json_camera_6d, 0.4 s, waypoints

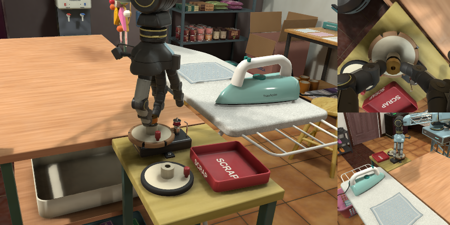R -41 2 803, -4 91 41, 41 -36 84, 21, tips 0 -24 175, 30 100 174, 0 20 177, -30 105 172. Camera 432, 4 -91 -41
{"arm": {"position": [-0.041, 0.002, 0.803], "rotation": [-0.911, -0.200, 0.361, 0.411, -0.356, 0.839], "gripper": 0.021, "thumb": [0.000, -0.024, 0.175], "index": [0.030, 0.100, 0.174], "middle": [0.000, 0.020, 0.177], "ring": [-0.030, 0.105, 0.172]}}

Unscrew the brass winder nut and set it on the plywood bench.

{"arm": {"position": [-0.040, 0.002, 0.802], "rotation": [-0.960, 0.077, -0.270, -0.277, -0.401, 0.873], "gripper": 0.006, "thumb": [0.000, -0.002, 0.166], "index": [0.030, 0.097, 0.175], "middle": [0.000, -0.014, 0.161], "ring": [-0.030, 0.097, 0.175]}}
